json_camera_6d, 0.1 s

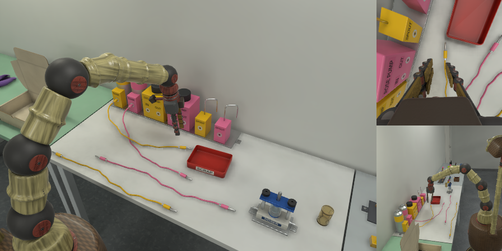R -46 11 1332, 13 71 69, -10 70 -71, 33. Base. Camera 954, 0 -78 -63
{"arm": {"position": [-0.046, 0.011, 1.332], "rotation": [0.988, -0.023, -0.155, -0.095, 0.699, -0.708], "gripper": 0.033}, "base": [0.000, 0.000, 0.000]}

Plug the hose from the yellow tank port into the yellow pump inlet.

{"arm": {"position": [-0.032, 0.029, 1.333], "rotation": [0.984, 0.019, -0.176, -0.148, 0.638, -0.756], "gripper": 0.033}, "base": [0.000, 0.000, 0.000]}
